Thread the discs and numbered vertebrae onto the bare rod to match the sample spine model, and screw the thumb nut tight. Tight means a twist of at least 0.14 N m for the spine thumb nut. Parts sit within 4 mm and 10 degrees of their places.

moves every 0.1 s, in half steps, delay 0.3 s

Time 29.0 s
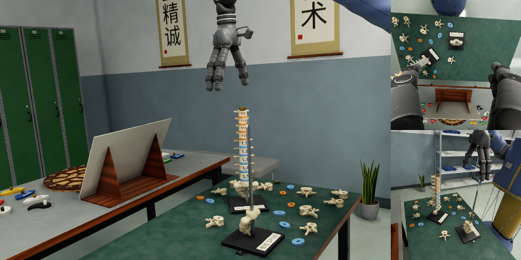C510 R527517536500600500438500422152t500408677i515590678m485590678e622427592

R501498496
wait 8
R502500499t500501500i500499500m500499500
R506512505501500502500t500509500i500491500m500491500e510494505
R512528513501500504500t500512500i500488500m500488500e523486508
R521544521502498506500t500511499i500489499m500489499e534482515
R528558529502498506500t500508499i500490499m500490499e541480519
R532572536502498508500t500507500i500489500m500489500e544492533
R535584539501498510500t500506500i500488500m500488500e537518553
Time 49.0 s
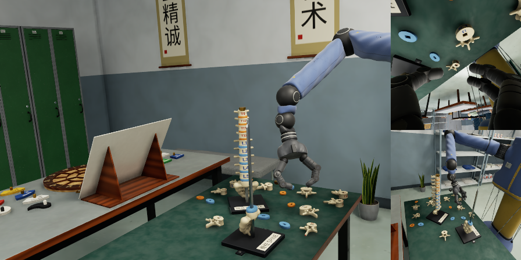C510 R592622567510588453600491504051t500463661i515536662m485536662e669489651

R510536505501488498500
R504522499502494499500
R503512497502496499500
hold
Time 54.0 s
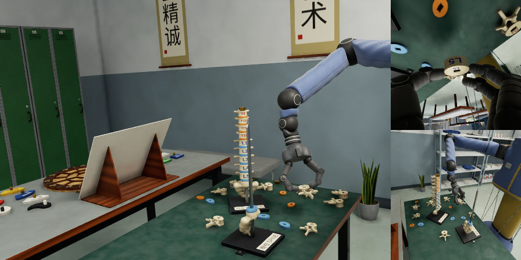C510 R595619570508590458599487492040t500467659i515534661m485524658e677494654

R480414481506544498500e529468499
R479414479504544499500e524466497
R479414479504544499500
R479416479504544499500
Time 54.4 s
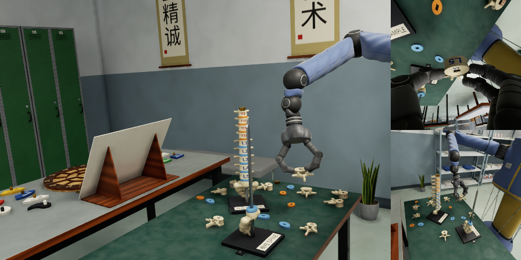C510 R590601568497592461592487462040t500467659i515534661m485524658e683487654

R479420479504544501500
R479422479504542501500e505458490
R478422477504542501500e501452489
R478422477504544501500e496450487
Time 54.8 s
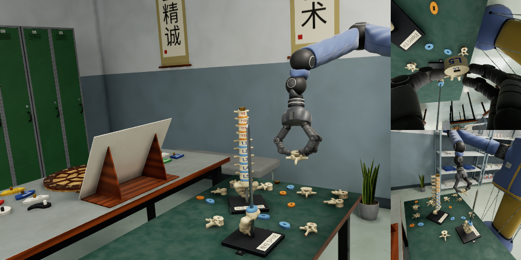C510 R586584564486593467574488434040t500467659i515534661m485524658e686479652

R478424475503544503500e490452482
R478426475503542503500
R478426475503542503500
R475426474503544503500
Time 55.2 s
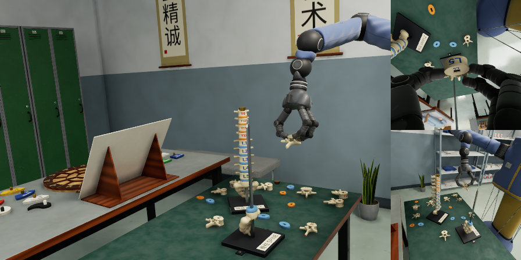C510 R581568561476594476550491414040t500467659i515534661m485524658e683467649

R473428473501544504500e474440468
R470428470502544506500e470434463
R468428470502544506500e464434459
R465426467502544508500e456432453
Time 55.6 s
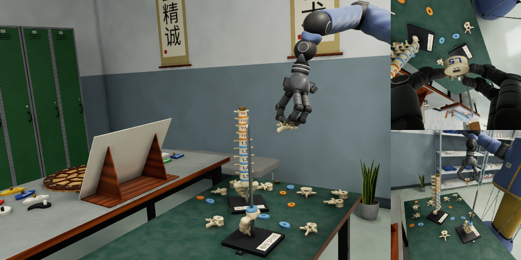C510 R576553556468594487521494402040t500467659i515534661m485524658e677455643

R460428464502544508500e450432446
R457434461500542508500e448432439
R452442458500540508500
R450448459500538508500e449426424
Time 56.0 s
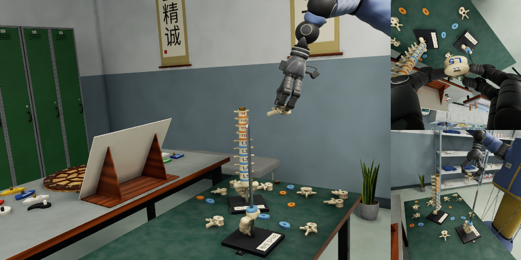C510 R569538551461592499490495401040t500467659i515534661m485524658e668439632

R448460460500536506500e455422414
R447470458500534506500e448438418
R446486460500532508500e436464430
R444498461500530508500e439462425
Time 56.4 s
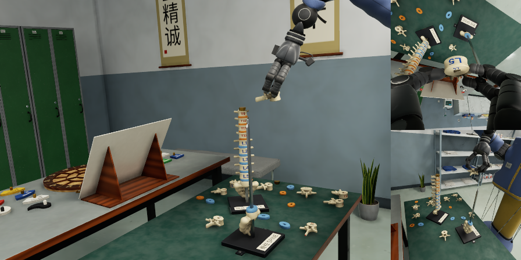C510 R558527543458590511462493408040t500467659i515534661m485524658e657423615

R445510463500528508500e444458415
R446520462500526508500e439474423
R455534468500526506500e432500441
R463544476498524507500e433516458
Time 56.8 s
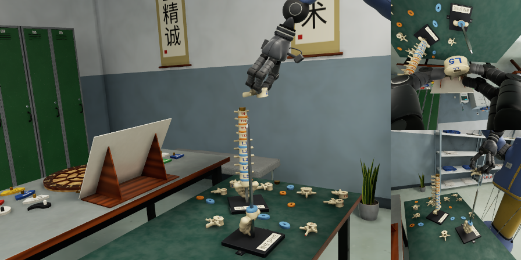C510 R547525536458588520442491419040t500467659i515534661m485524658e644414597

R477544486500518506500
R489534491499512504500
R498520492501508502500
R500510494501504502500
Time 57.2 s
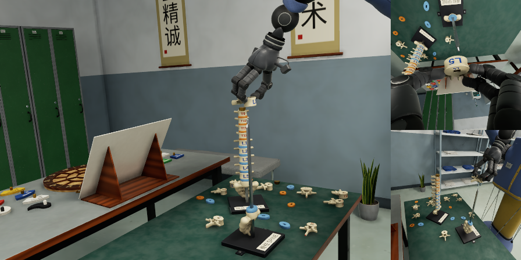C510 R537533530458587527429487431040t500467659i515534661m485524658e630415586

hold
hold
hold
R501506498502500501500
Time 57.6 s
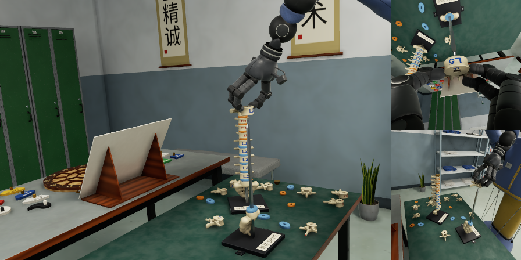C510 R537538529458586529425486435040t500467659i515534661m485524658e627416584

R501512496
R501514496502500501500
R499510496
R501510498
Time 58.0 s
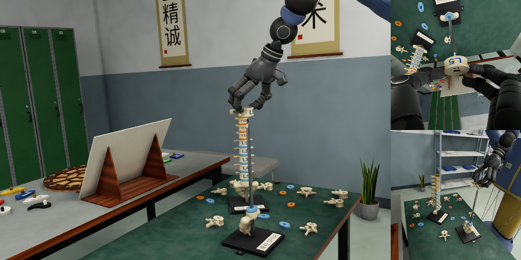C510 R537539529458585530426486435040t500467659i515534661m485524658e626417584

R501510498
R501514498
R501518496
R499522496e487512500
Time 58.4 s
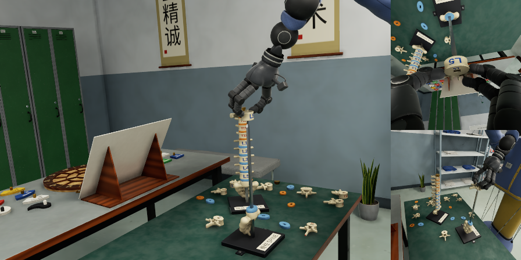C510 R537542529457585531426486435040t500467659i515534661m485524658e624418584

R499526496e485514500
R501534496i500492497e480520504
R501542496e476526505
R501552498e470532505
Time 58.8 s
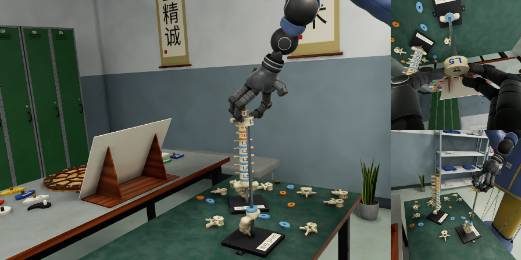C510 R536547529457585531425486435040t500467659i515534661m485524658e622420583

R501562498e466538504
R501574498e458546505
R501582496e453554502
R501586498e453556502
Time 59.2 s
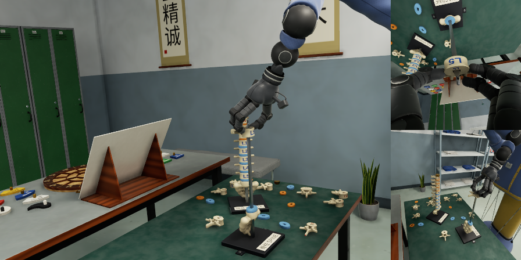C510 R537558529457585530425486435040t500467659i515534661m485524658e616426583

R501586498e454558501
R501586498e454562501
R501586498e456564501
R501586496e456568501
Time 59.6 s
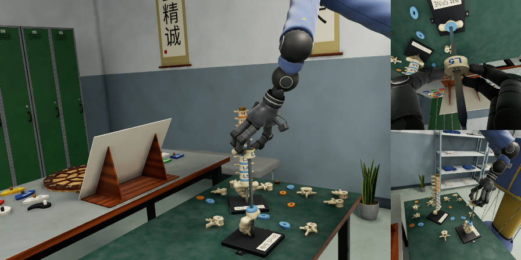C510 R537576529458585531425486435040t500467659i515534661m485524658e606437582

R501586498e458568500
R501586498e460570500
R501584498e464566499
R501572498e470560499
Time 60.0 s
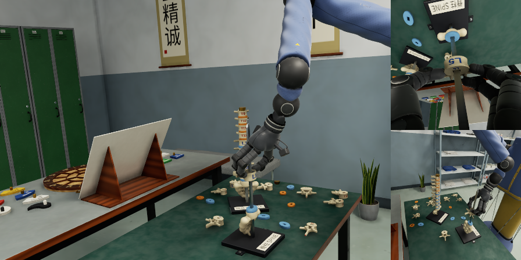C510 R537594529458585530425486435040t500467659i515534661m485524658e597450581

R501554498e479548500
R501536498e486534502
R501524498
R499512498
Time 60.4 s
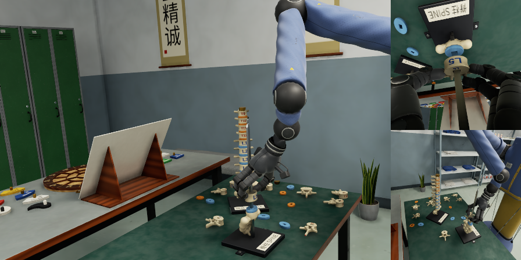C510 R537610529457585531425486435040t500467659i515534660m485524658e590462580

R501506498
R501502498
hold
hold
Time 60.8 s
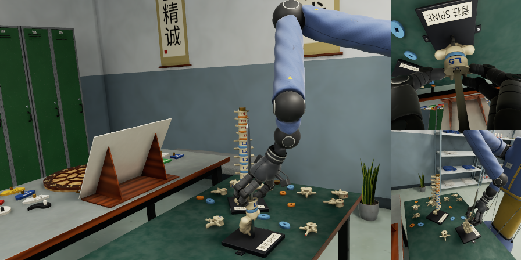C510 R537614529457585530425486435040t500467659i515534660m485524658e588465580

hold
Rt500502499i500496499
Rt500501500i500499500
Rt500498500i500501503m500502500
Rt500497500i500502505m500503500
R501490496t500496501i500503507m500505500
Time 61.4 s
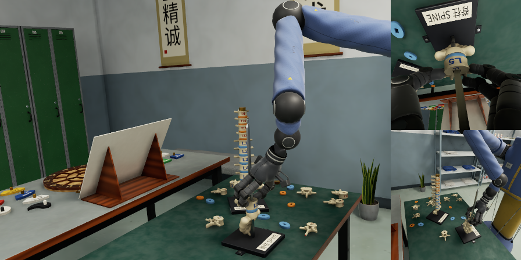C510 R537614529457585530426486435040t500467659i515535661m485524658e588465580

R505484494t500496502i500503506
R510472491500498500500t500498502i500501501m500508503
R514464490500494500500i500498496
R515460489501486498500i500497494m500506503
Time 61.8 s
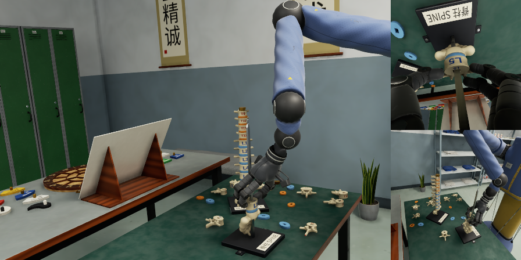C510 R537613529457585530426486435047t500463659i515538667m485528659e589464580

R517462488501476496500t500501500e532470530
R524462489500468494500e543470543
R526460490500464492500e553472557
R531464491500462492500e556482566
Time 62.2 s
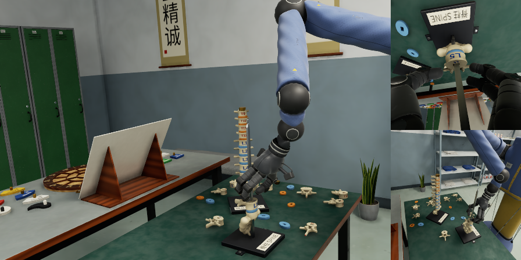C510 R540606527456586527430487430051t500462661i515536664m485535662e593458583

R532466494500460492500e562486573
R534472500500460492500e565492576
R535480504499462490500e566500580
R536488508497462490500e569510581
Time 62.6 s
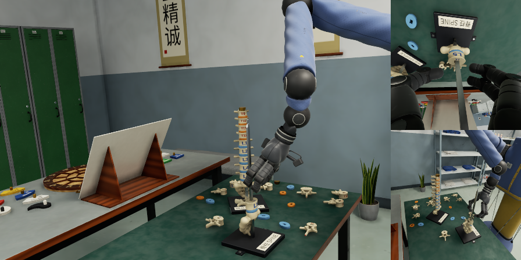C510 R545599525455588516450490414051t500463661i515536663m485536662e604452594

R535492510498462492500
R535498512498460492500
R533502513498460492500
R532508515498460492500
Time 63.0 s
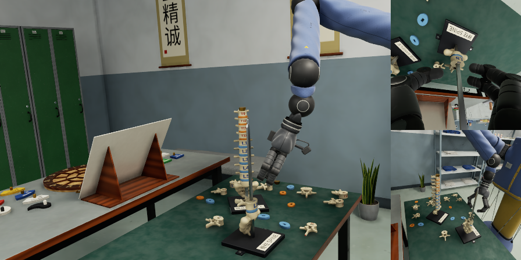C510 R553595527457590503476492403051t500463661i515536663m485536662e617452609

R528512516498462492500e562532565
R526516517498462492500e557532558
R522518516496460495500e556532552
R520520517496460495500e550536547
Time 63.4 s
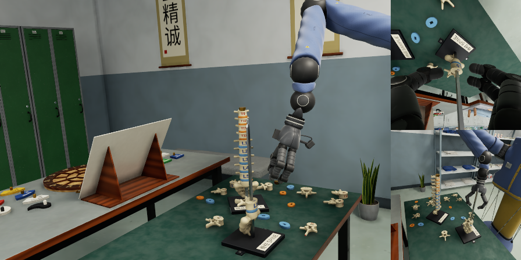C510 R560596530463592491504492400051t500463661i515536663m485536662e629458622

R518522518497462497500e544536541
R515526516497462497500
R513526515497460497500
R512526517497460497500
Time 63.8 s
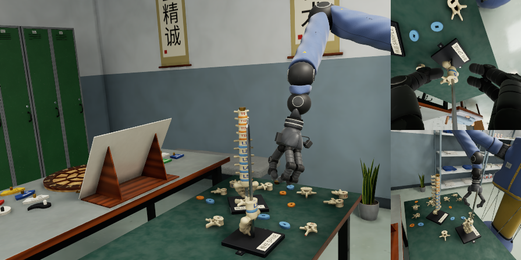C510 R564601534470593479531489406051t500463661i515536663m485536662e639464631

R511526515497460497500
R509528516498462499500e510518512
R507530517498462499500
R505530515498462501500
